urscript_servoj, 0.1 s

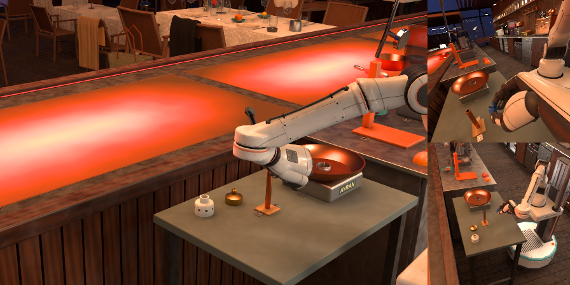R joints -41 29 87 -87 131 146, 557 161 1005, 51 -47 -72, -67 -74 1, 16, tips 21 49 176, 34 87 178, 9 85 177, -15 61 79, -31 59 72. Torso joints 440. Base. Camera -265 1470 1673, 59 -72 -36, -76 -65 3
servoj([-0.7214, 0.4987, 1.5233, -1.5196, 2.2786, 2.5530])
rq_move(225)
set_thumb([0.021, 0.049, 0.176])
set_index([0.034, 0.087, 0.178])
set_middle([0.009, 0.085, 0.177])
set_ring([-0.015, 0.061, 0.079])
set_little([-0.031, 0.059, 0.072])
set_torso([0.440])
set_base([0.000, 0.000, 0.0000])

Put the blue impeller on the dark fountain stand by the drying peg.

servoj([-0.7288, 0.5388, 1.5393, -1.4617, 2.2037, 2.6589])
rq_move(253)
set_thumb([0.022, 0.055, 0.175])
set_index([0.033, 0.083, 0.177])
set_middle([0.009, 0.084, 0.176])
set_ring([-0.014, 0.061, 0.080])
set_little([-0.030, 0.059, 0.072])
set_base([0.000, 0.000, 0.0005])
